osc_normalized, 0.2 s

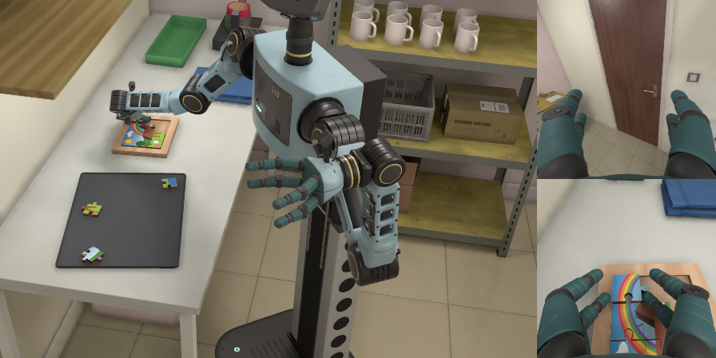R 249 -749 49, -39 -63 -67, -85 52 0, 60, tips 19 -38 131, 19 38 131, -19 31 130, -19 -31 130. L 361 469 627, 99 -8 -7, -9 -99 -12, 112, tips 19 66 131, 19 -66 131, -19 -66 131, -19 66 131. Base. Camera 802 1315 1381, -37 -71 -60, -90 43 4

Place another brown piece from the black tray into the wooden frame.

[0.000, 0.002, 0.012, 0.000, 0.000, 0.000, -0.08, 0.000, 0.000, 0.000, 0.000, 0.000, 0.000, 0.000, 0.024, -0.001, 0.000, -0.028, 0.001, 0.000, 0.000, 0.000, 0.000, 0.000, 0.000, -1.00, 0.000, 0.000, 0.000, 0.000, 0.000, 0.000, 0.000, 0.000, 0.000, 0.000, 0.000, 0.000, 0.000, 0.000, 0.000]
